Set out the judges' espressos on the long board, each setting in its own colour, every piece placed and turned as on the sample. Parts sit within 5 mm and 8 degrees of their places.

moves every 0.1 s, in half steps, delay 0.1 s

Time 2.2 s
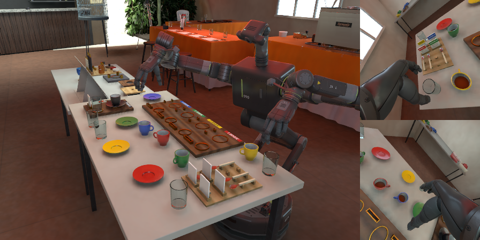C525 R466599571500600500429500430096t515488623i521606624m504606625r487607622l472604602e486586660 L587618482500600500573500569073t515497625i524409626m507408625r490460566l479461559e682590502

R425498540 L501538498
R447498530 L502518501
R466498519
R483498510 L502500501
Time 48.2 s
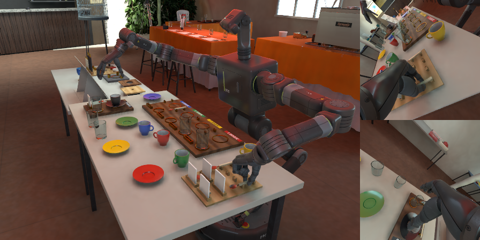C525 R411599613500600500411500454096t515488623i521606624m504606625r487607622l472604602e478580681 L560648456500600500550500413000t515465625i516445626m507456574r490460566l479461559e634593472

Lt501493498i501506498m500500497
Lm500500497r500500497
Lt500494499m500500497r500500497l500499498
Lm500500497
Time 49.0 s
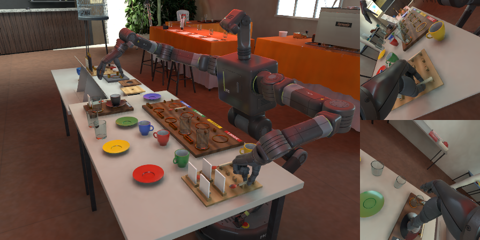C525 R411599613500600500411500454096t515488623i521606624m504606625r487607622l472604602e478580681 L560648456500600500550500413000t515464624i516445625m507456568r491460560l479460555e634593472

L501492503
L501486503
L500476506
L496462520
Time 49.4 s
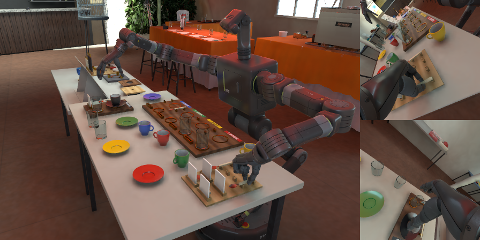C525 R411599613500600500411500454096t515488623i521606624m504606625r487607622l472604602e478580681 L560647456500600500550500413000t515464624i516445625m507456567r490459559l478459553e634592472

L490450539
L482448564
L476452583502500501500
L471458596
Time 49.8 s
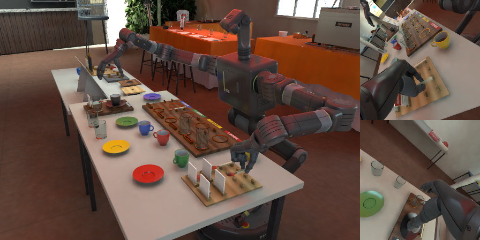C525 R411599613500600500411500454096t515488623i521606624m504606625r487607622l472604602e478580681 L558638463500600500550500413000t515464624i516445625m507456567r490459559l478459553e636591473

L470464598
L471470603
L471472603
L471474603
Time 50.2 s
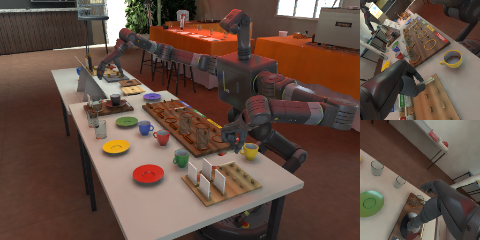C525 R411599613500600500411500454096t515488623i521606624m504606625r487607622l472604602e478580681 L552630484500600500550500413000t515464624i516445625m507456567r490459559l478459553e636591473

L470476604503500503500
L469478602
L471480603e449504483
L471480603502498501500
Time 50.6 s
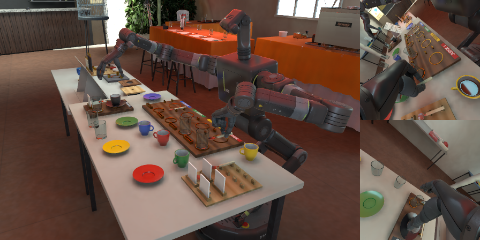C525 R411599613500600500411500454096t515488623i521606624m504606625r487607622l472604602e478580681 L545626506499600501549501413000t515464624i516445625m507456567r490459559l478459553e629592470

L471480603
L470482604
L471486603501500503500t502494498m500500499r500499500
L470488604503500503500e398494497
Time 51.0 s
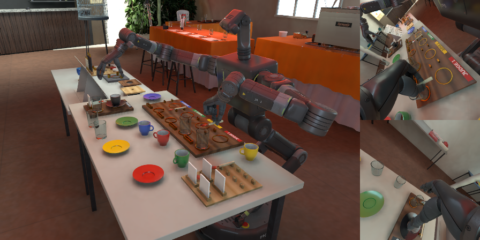C525 R411599613500600500411500454096t515488623i521606624m504606625r487607622l472604602e478580681 L538622527499600501550501413000t515464624i516445625m507456567r490459559l478459553e613593467

L471490603
L471492603
L470496604
L470502604501498503500
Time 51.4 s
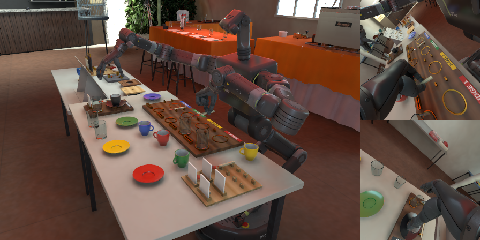C525 R411599613500600500411500454096t515488623i521606624m504606625r487607622l472604602e478580681 L532620547498600502550503413000t516464624i516445626m507456566r490458559l478459553e589592467

L471508603
L471518601e391492550
L471530596504500502500e400500558
L476546585e418518557
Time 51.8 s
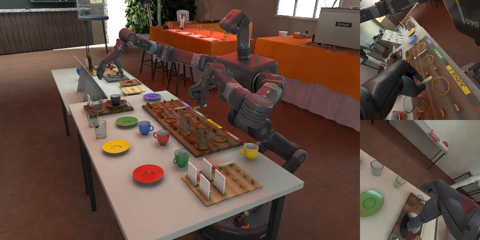C525 R411599613500600500411500454096t515488623i521606624m504606625r487607622l472604602e478580681 L525622569497600502550503414000t516464624i516445626m507456566r490458559l478459553e563589477

L479562571
L486568549501498503500
L495564524
L499548508
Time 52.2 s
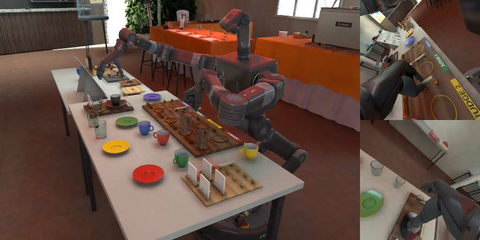C525 R411599613500600500411500454096t515488623i521606624m504606625r487607622l472604602e478580681 L519634588497600503550504414000t516464624i516445626m507456566r490458559l478459553e548595488

L502530501
L503514499
hold
hold
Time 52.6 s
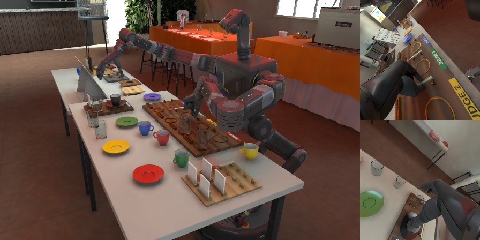C525 R411599613500600500411500454096t515488623i521606624m504606625r487607622l472604602e478580681 L519642589496600503551505414000t516464624i516445626m507456566r490458559l478459553e548601489

hold
hold
L502498496t500495498
L502500494
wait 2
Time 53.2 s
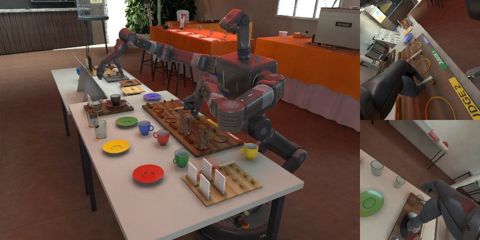C525 R411599613500600500411500454096t515488623i521606624m504606625r487607622l472604602e478580681 L519642588496600503551505414000t516464624i516445625m507456566r490458559l478459553e548601488

hold
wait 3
L504500500500502500500
L504502500499504502500
L504506500
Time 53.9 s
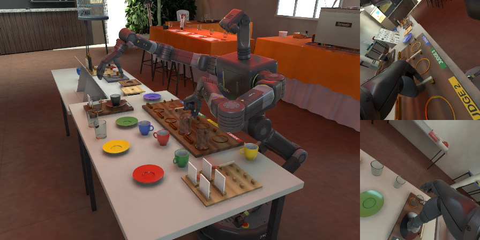C525 R411599613500600500411500454096t515488623i521606624m504606625r487607622l472604602e478580681 L519642588496600503550505414000t515464624i516445625m507456566r490458559l478459553e548601488

L503506499499502502500
L503506499
L503506499
L503504499
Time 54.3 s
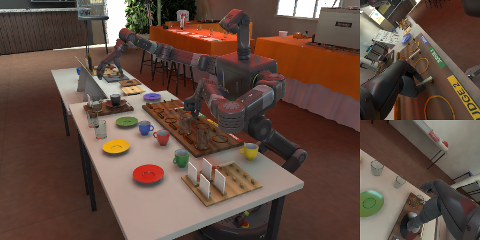C525 R411599613500600500411500454096t515488623i521606624m504606625r487607622l472604602e478580681 L519644588495600503549505413000t515464624i516445625m507456566r490458559l478459553e548602488

L502502501
L502502501
hold
L503498499
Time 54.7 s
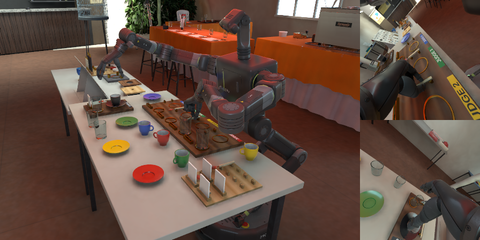C525 R411599613500600500411500454096t515488623i521606624m504606625r487607622l472604602e478580681 L519645588495600503549505413000t515464624i516445625m507456566r490458559l478459553e548603489

hold
hold
hold
Ri501500500r500492501l500499501
Ri502500500m501500500r500462496l502480507
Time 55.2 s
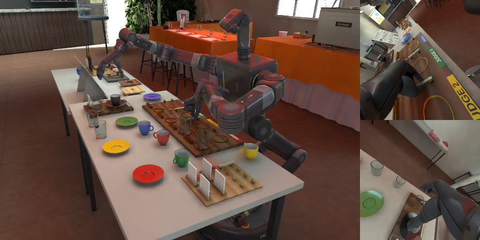C525 R411599613500600500411500454096t515488623i521606624m504606625r487607622l472604602e478580681 L519645588495600503549505413000t515464624i516445625m507456566r490458559l478459553e548603488

Ri502500500m502500500r502437471l505448498
Rm502500500r502447450l507438471
Rr502474451l505459452
Rr501495473l502486462
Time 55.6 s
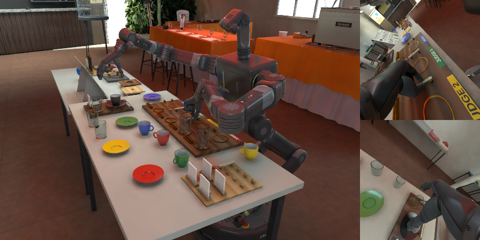C525 R411599613500600500411500454096t515488623i523606624m506606625r489544594l477552600e478580681 L519645588495600503549505413000t515464624i516445625m507456566r490458559l478459553e548603488

Rl500500482
hold
R500500496t500505501i501491501m500494500r500501499l501501498 Lt500497499i500503499
R496504488t500511501i501486501m500489500r500501499 L503496499t499500500i500501500
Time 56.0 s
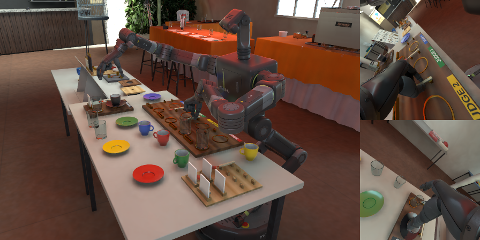C525 R411599613500600500411500454096t515488623i523605624m506606625r490539567l478538560e478580681 L519645588495600503549505413000t515464624i516445625m507456566r490458559l478459553e548603488

R490512476500502500500t500511501m500488500 Lt500501500i500499500
R481520462500506500500t500506500m500495500 Lt500502500i500498500
R470532447500510500500t500505500m500495500 L503494499t501502500i500498500
R464540431500514500500t500508501i499496500r500500499l500500499 L503486499t501503500i500497500
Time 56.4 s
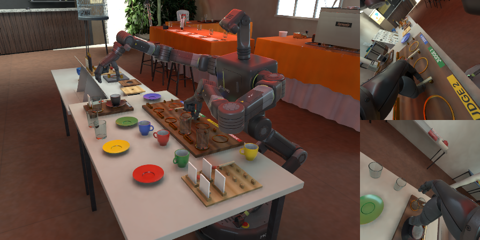C525 R407603607501600500410500457079t515499624i524592625m506595625r490540566l479539560e476580677 L519645588495600503549505413001t515466624i516443626m507456566r490458559l478459553e548603488

R460546425502516501500t500502500i499500500m500498500 L503470499t500503500i499494500m500500502r500500502l500500501
R457548422501516503500m500499500 L502452501499500497500r500500503
R458554424499518502500i500502500 L502432501497500497500r500499503l500500502
R460560429499518502500l500500501 L502416501498500495500m500500502r500500502
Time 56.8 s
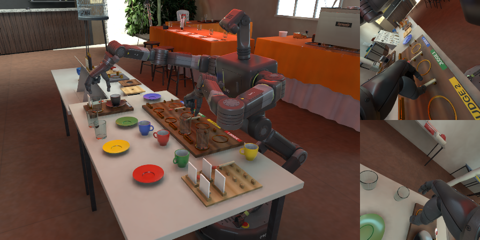C525 R398614591501600500405501467074t515502624i523591625m506592625r490540566l479539559e472582660 L519637588496600502549504413007t515469624i515438626m507456568r490458561l478459554e547599489

R468560441499516502500 L502414501498500495500r500500502l500500502
R480558459499512502500 L503426499497500497500m499500502r500500502e494444508
R488548476 L502442501497500497500m499500502r500500502l500500502
R498532490 L502462501m500500502
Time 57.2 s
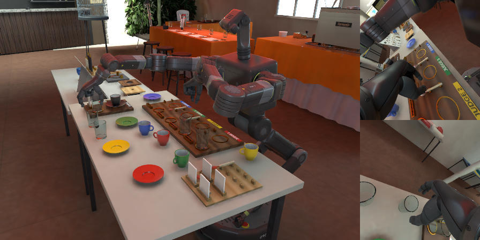C525 R392627580501600500403501477075t515502624i523591625m506592625r490540566l479539560e471586643 L519621588499600500549501413008t515469624i515437626m506456570r490458564l478459556e545586490

R501516498 L502478501m500500502r500501501
R502506501 Lm500500502r500501501l500500501
Lm500500502
Lm500500502r500501501
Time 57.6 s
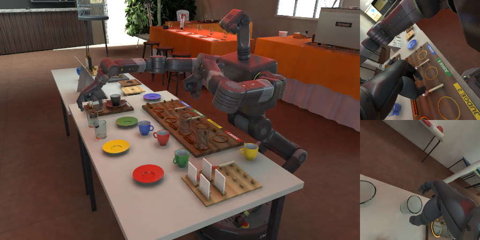C525 R391631579500600500403500477075t515502624i523591625m506592625r490540566l479539560e471589641 L519617588500600500549500413008t515469624i515437626m506456573r490459565l478459558e545583491

Ll501501501
hold
Ll501501501
R504502502t500506500i500495500m500495500
R504514502501502503500
R503526499i500495500m500495500
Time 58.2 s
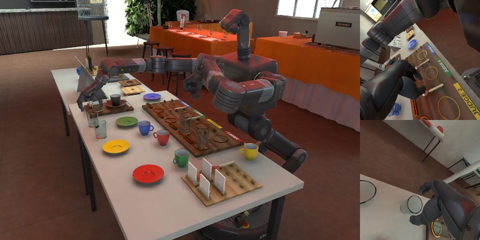C525 R391631579500600500403500478070t515505624i523589625m506589625r490540566l479539560e471589642 L519617588500600500549500413008t515469624i515437626m506456574r490460566l479461559e545583491

R503528499t500505500i500495500m500495500
R503526499t500505500i500495500m500495500
R503518499t500505500i500495500m500495500
R503510499t500504500i500495500m500495500
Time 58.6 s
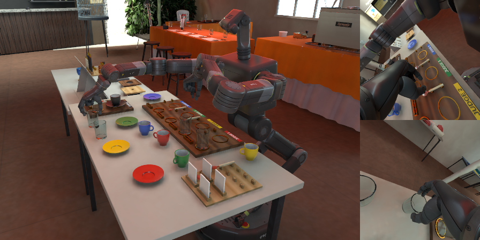C525 R391638579499600500402500478057t515511624i523583625m506583625r490540566l479539560e471592642 L519617588500600500549500413008t515469624i515437626m506456574r490460566l479461559e545583491

Rt500504500i500495500m500495500
R504500502t500504500i500495500m500495500
Rt500501500i500499500m500499500
Rt500506500i500498500m500498500r500500499l500500499
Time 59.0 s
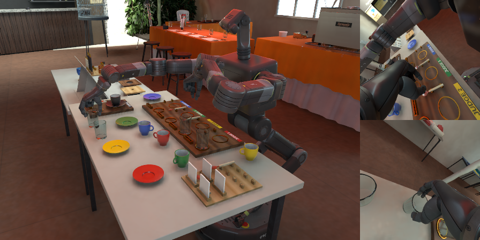C525 R391639579499600500402499478051t515512624i523578625m506578626r490540566l479539560e471593642 L519617588500600500549500413008t515469624i515437626m506456574r490460566l479461559e545583491

Rt500511499i500497500m500496499r500500497l501500497
Rt500512499i500495500
Rt500513498i500494499m500494498r500500497l501501497
Ri499493499m500493498r500500497l501500497
hold
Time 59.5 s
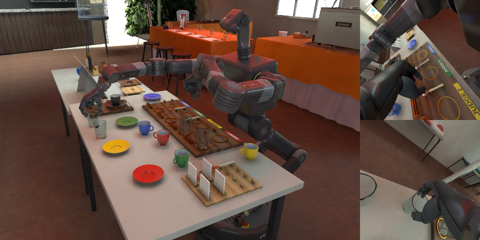C525 R391639579499600500402499478049t515514624i524578625m506578625r490540562l479540556e471593642 L519617588500600500549500413008t515469624i515437626m506456574r490460566l479461559e545583491

R503498499t501512499r500500497l500500498
hold
Rm500494499r500501497l500500498
R503492499
R504484500l500501498
R515472506500498500500
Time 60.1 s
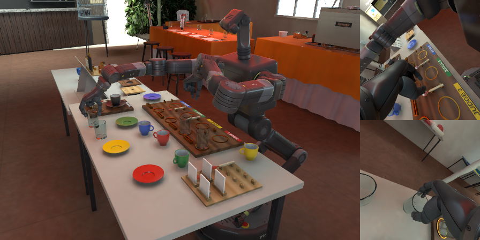C525 R391639579500600500402500478049t515514624i524578625m506578625r490541558l479540553e471593642 L519617588500600500549500413008t515469624i515437626m506456574r490460566l479461559e545583491

R533460516500496500500r499501499
R553456528500490500500
R571462538500480500500r500501499l500501499
R586472544500474500500
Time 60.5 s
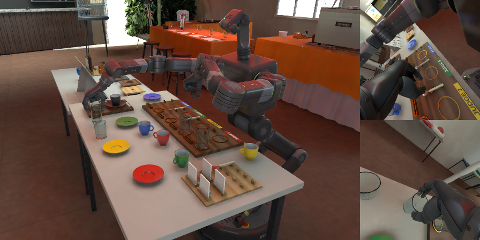C525 R395633581499600500403500476049t515514624i524578625m506578625r490541557l478541552e470590651 L519617588500600500549500413008t515469624i515437626m506456574r490460566l479461559e545583491

R593478547500472500500
R597482549501470498500r499501499 L503498499
R597486549501470498500
R599488549501470498500
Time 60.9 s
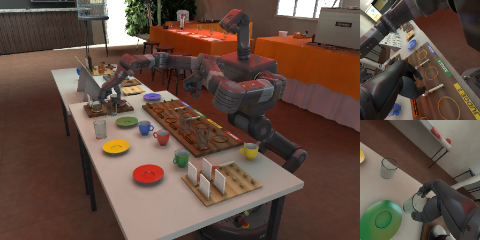C525 R413628591498600500409499459049t515514624i524578625m506578625r490542556l478542551e474590673 L519617588500600500549500413008t515469624i515437626m506456574r490460566l479461559e545583491

R599490549501470498500
R599492549501470498500
R597492549500470500500
R597494549500470500500
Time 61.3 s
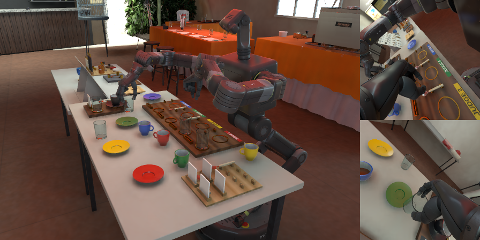C525 R433626602498600500420499440049t515514624i524578625m506578625r489543556l478542551e483590691 L519617588500600500549500413008t515469624i515437626m506456574r490460566l479461559e545583491

R597496549501472498500
R595496548501472498500
R593500547501472498500
R586504544500476500500
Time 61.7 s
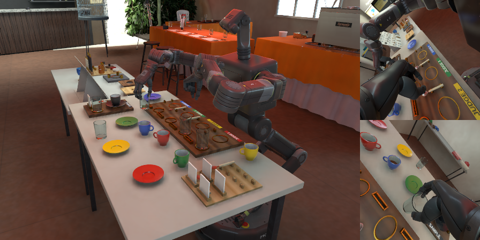C525 R453626612498600500434499425049t515514624i524578625m506578625r489543556l478542551e495591706 L519617588500600500549500413008t515469624i515437626m506456574r490460566l479461559e545583491

R572508536500484500500
R550512525501490498500
R528516511
R512514503
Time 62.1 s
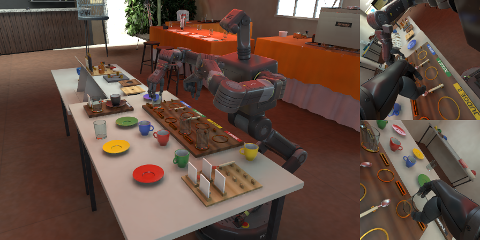C525 R469627621497600500445499416049t515514624i524578625m506578625r489543556l478542551e507590716 L519617588500600500549500413008t515469624i515437626m506456574r490460566l479461559e545583491

R504506500
hold
hold
hold
R503500499499500497500
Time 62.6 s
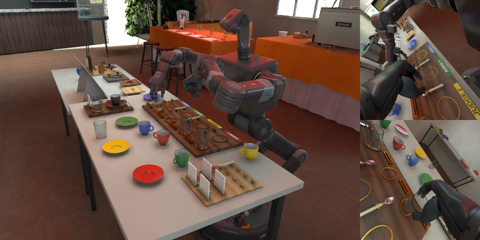C525 R472630622498600500447499415049t515514624i524578625m506578625r489543556l478542551e508591717 L519617588500600500549500413008t515469624i515437626m506456574r490460566l479461559e545583491

R503502499498500495500
R503506499500500496500
R503508499
R503508499
